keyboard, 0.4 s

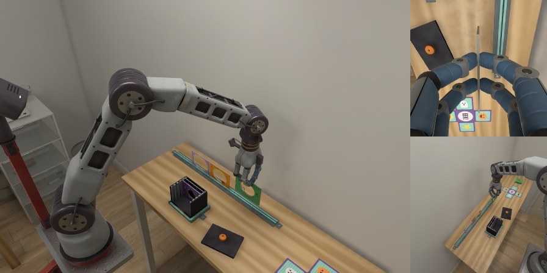R 144 746 771, 0 100 0, 72 0 70, 0, tips 18 -6 146, 18 6 146, -18 6 146, -18 -7 146. Camera 1767, 0 58 81, 100 1 0

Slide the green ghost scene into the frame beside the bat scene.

> a88 r5 w26
